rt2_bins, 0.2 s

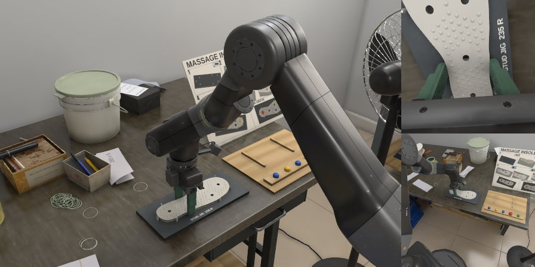R 613 195 774, 0 -1 -100, -99 -14 0, 58. Base. Camera -170 473 1473, 80 -33 -51, -38 -93 0

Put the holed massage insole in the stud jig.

0 128 128 128 128 128 129 84 128 128 128
